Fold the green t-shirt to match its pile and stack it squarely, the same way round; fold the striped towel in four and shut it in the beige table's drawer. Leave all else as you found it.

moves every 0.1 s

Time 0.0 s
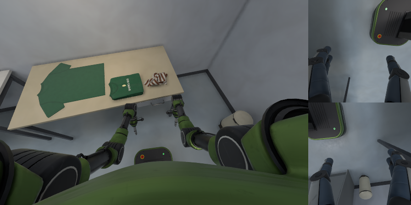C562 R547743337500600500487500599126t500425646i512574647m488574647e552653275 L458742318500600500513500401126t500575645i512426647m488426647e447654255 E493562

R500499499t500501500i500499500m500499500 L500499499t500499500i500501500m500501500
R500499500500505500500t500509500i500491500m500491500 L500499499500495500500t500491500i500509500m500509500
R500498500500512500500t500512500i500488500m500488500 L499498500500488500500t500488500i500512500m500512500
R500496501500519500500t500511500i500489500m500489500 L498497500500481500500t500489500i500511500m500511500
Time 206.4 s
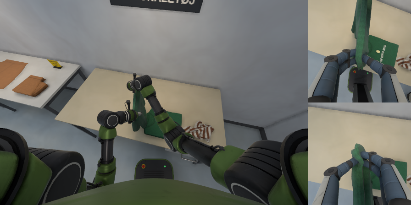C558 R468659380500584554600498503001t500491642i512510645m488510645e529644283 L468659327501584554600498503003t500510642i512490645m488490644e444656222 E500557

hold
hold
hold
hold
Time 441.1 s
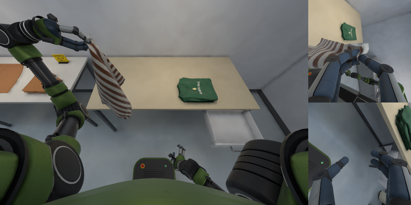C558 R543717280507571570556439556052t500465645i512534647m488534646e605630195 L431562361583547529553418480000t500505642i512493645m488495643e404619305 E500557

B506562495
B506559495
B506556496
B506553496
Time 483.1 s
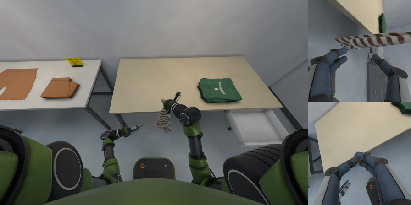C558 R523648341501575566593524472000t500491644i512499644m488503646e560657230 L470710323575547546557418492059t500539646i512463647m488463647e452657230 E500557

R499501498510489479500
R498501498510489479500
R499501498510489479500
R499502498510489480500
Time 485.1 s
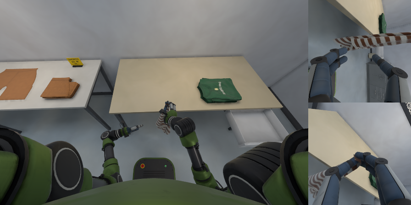C558 R523650340495527596559423525000t500491644i512498644m488503646e567654218 L470710323575547546557418492059t500539646i512463647m488463647e452657230 E500557

R500501499505485482500
R500501499505484482500
R501501499505484482500
R501501499505484483500
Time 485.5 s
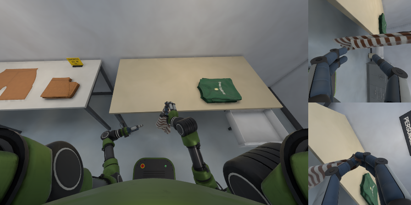C558 R522651340483524596537412529000t500491644i512498644m488503646e566654217 L470710323575547546557418492059t500539646i512463647m488463647e452657230 E500557

R501500499504484483500
R501500499504484483500
R501500499504484483500
R501501499504484483500
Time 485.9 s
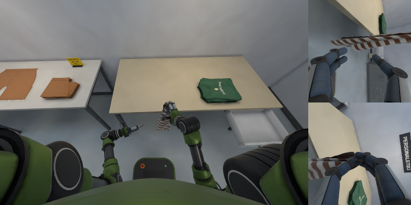C558 R522651340470524592513405529000t500491644i512498644m488503646e564654217 L470710323575547546557418492059t500539646i512463647m488463647e452657230 E500557

R501500500503484484500
R501500500503483484500
R501500500502483484500
R500500499502483484500
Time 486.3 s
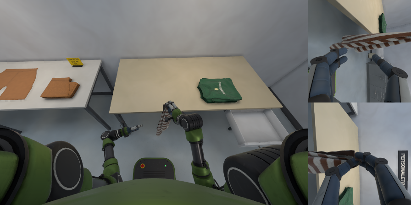C558 R522651340458528586490404526000t500491644i512498644m488503646e561655219 L470710323575547546557418492059t500539646i512463647m488463647e452657230 E500557

R500500500502483484500
R501500499502483484500
R501500500501482485500
R501500500501482485500
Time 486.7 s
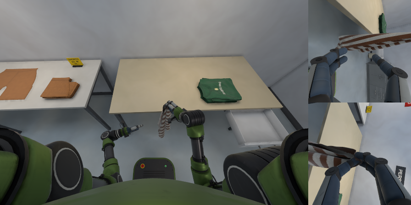C558 R522652340446535577469407520000t500491644i512498644m488503646e559656224 L470710323575547546557418492059t500539646i512463647m488463647e452657230 E500557

R500500500501482485500
R500500500501482485500
R500499500500482485500
R501499500500482486500
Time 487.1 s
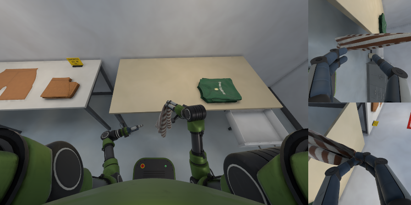C558 R522652340438544565450414511000t500492644i512498644m488503646e557657231 L470710323575547546557418492059t500539646i512463647m488463647e452657230 E500557

R500499500499482486500
R500499500499482486500
R500499500499482486500
R500499500499483487500
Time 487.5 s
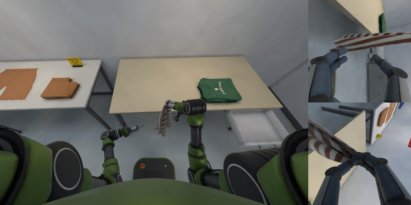C558 R522652340434555551436423499000t500492644i512498644m488503646e556658240 L470710322575547546557418492059t500539646i512463647m488463647e452657230 E500557

R500499499499488491500
hold
hold
R500499499500499500500
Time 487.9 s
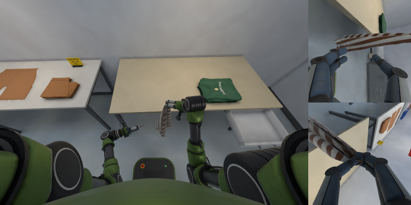C558 R522652340433559545432427495000t500492644i512498644m488503646e556658244 L470710322575547546557418492059t500539646i512463647m488463647e452657230 E500557

hold
hold
hold
hold
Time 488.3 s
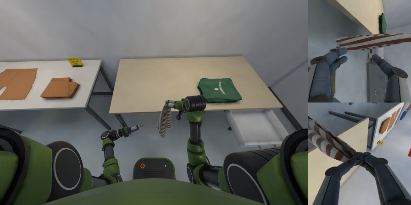C558 R522653340433559545432427495000t500492644i512498644m488503646e556658245 L470710322575547546557418492059t500539646i512463647m488463647e452657230 E500557

hold
hold
hold
hold
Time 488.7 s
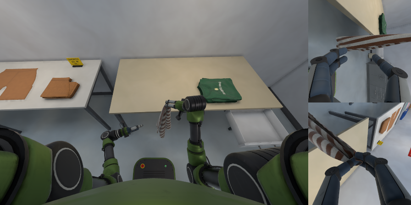C558 R522652340433559545432427495000t500492644i512498644m488503646e556658245 L470710322575547546557418492059t500539646i512463647m488463647e452657230 E500557

hold
hold
hold
hold
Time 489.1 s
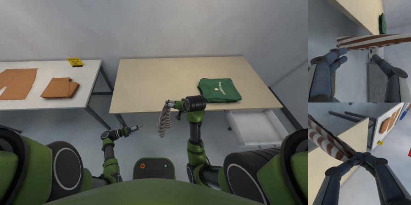C558 R522652340433559545432427495000t500492644i512498644m488503646e556658245 L470710322575547546557418492059t500539646i512463647m488463647e452657230 E500557

hold
hold
hold
hold
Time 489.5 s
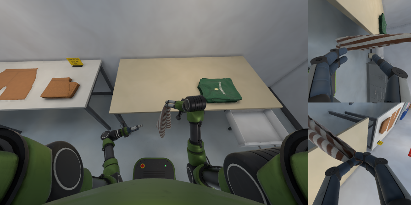C558 R522652340433559545432427495000t500492644i512498644m488503646e556658245 L470710322575547546557418492059t500539646i512463647m488463647e452657230 E500557

hold
hold
hold
hold
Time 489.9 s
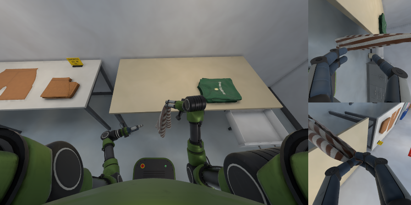C558 R522652340433559545432427495000t500492644i512498644m488503646e556658245 L470710322575547546557418492059t500539646i512463647m488463647e452657230 E500557

hold
hold
hold
hold
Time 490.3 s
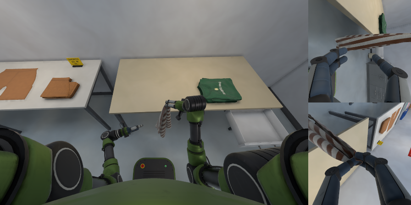C558 R522652340433559545432427495000t500492644i512498644m488503646e556658245 L470710322575547546557418492059t500539646i512463647m488463647e452657230 E500557

hold
hold
hold
hold
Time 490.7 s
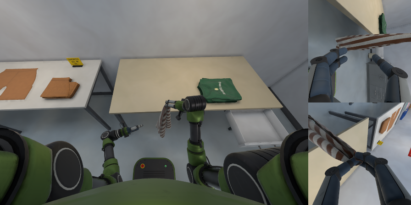C558 R522652340433559545432427495000t500492644i512498644m488503646e556658245 L470710322575547546557418492059t500539646i512463647m488463647e452657230 E500557

hold
hold
hold
hold
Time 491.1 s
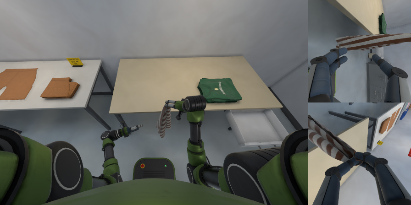C558 R522652340433559545432427495000t500492644i512498644m488503646e556658245 L470710322575547546557418492059t500539646i512463647m488463647e452657230 E500557

hold
hold
hold
hold
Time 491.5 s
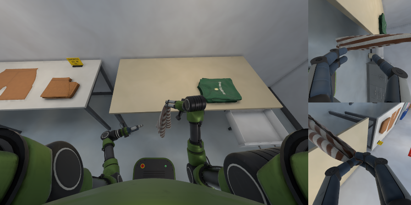C558 R522652340433559545432427495000t500492644i512498644m488503646e556658245 L470710322575547546557418492059t500539646i512463647m488463647e452657230 E500557

hold
hold
hold
hold
hold
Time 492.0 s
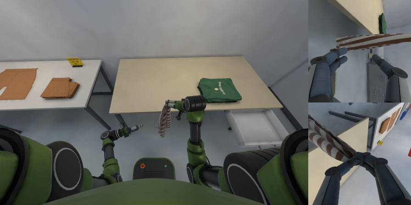C558 R522652340433559545432427495000t500492644i512498644m488503646e556658245 L470710322575547546557418492059t500539646i512463647m488463647e452657230 E500557

hold
hold
hold
hold
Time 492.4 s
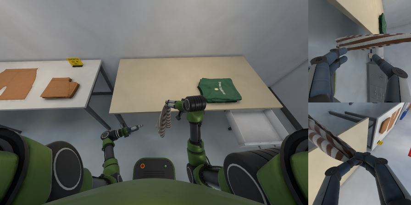C558 R522652340433559545432427495000t500492644i512498644m488503646e556658245 L470710322575547546557418492059t500539646i512463647m488463647e452657230 E500557

hold
hold
hold
hold
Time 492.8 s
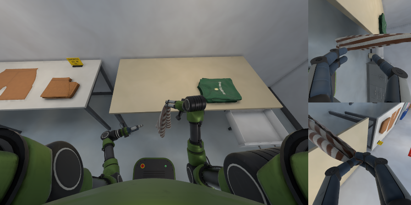C558 R522652340433559545432427495000t500492644i512498644m488503646e556658245 L470710322575547546557418492059t500539646i512463647m488463647e452657230 E500557

hold
hold
hold
hold
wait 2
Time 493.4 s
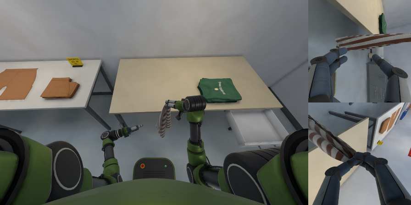C558 R522652340433559545432427495000t500492644i512498644m488503646e556658245 L470710322575547546557418492059t500539646i512463647m488463647e452657230 E500557

hold
hold
hold
hold
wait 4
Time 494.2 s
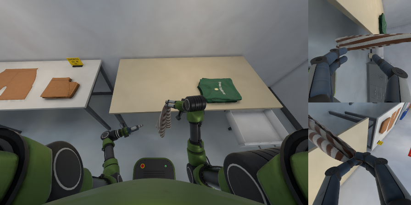C558 R522652340433559545432427495000t500492644i512498644m488503646e556658245 L470710322575547546557418492059t500539646i512463647m488463647e452657230 E500557

hold
hold
hold
hold
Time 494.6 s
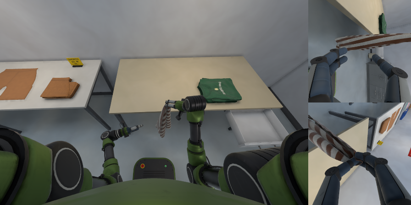C558 R522652340433559545432427495000t500492644i512498644m488503646e556658245 L470710322575547546557418492059t500539646i512463647m488463647e452657230 E500557

hold
hold
hold
hold
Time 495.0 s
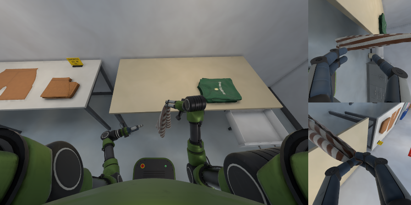C558 R522652340433559545432427495000t500492644i512498644m488503646e556658245 L470710322575547546557418492059t500539646i512463647m488463647e452657230 E500557

hold
hold
hold
hold
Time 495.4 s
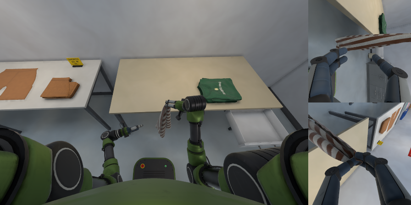C558 R522652340433559545432427495000t500492644i512498644m488503646e556658245 L470710322575547546557418492059t500539646i512463647m488463647e452657230 E500557

hold
hold
hold
hold
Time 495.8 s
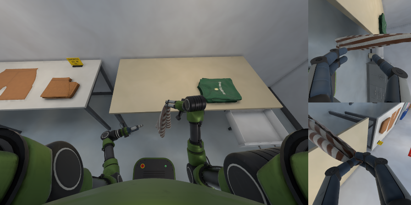C558 R522652340433559545432427495000t500492644i512498644m488503646e556658245 L470710322575547546557418492059t500539646i512463647m488463647e452657230 E500557

hold
hold
hold
hold
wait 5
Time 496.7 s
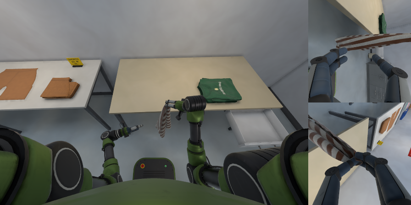C558 R522652340433559545432427495000t500492644i512498644m488503646e556658245 L470710322575547546557418492059t500539646i512463647m488463647e452657230 E500557

hold
hold
hold
hold
